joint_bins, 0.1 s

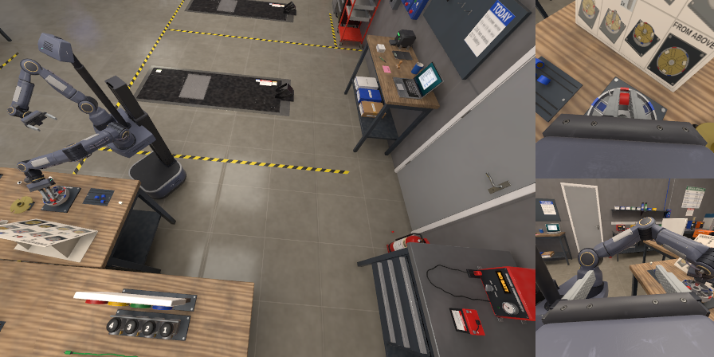R joints 25 18 26 109 54 88 54, 343 -59 1185, -31 95 -7, 94 32 9, 110. L joints 18 56 47 76 77 -91 109, 635 299 994, 30 65 -70, 91 -42 0, 17. Torso joints 524. Base. Camera 206 1654 2279, -41 -27 -87, -63 77 6

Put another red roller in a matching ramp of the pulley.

128 128 128 128 128 128 128 255 128 130 127 129 127 129 130 28 128 128 128 128
